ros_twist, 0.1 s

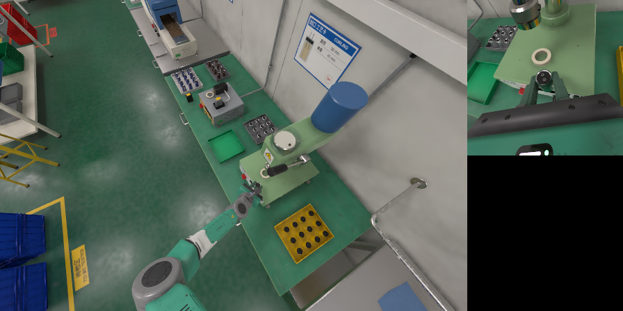R 368 -234 188, 31 -75 -59, -92 -38 0, 28. Base. Camera 253 -29 998, 37 -20 -91, -48 -88 0

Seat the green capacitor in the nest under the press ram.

twist: {linear: {x: 0.035, y: -0.032, z: 0.002}, angular: {x: 0.00, y: 0.00, z: -0.08}}
gripper: {position: 0.000}
cmd_vel: {linear: {x: 0.000, y: 0.000}, angular: {z: 0.00}}
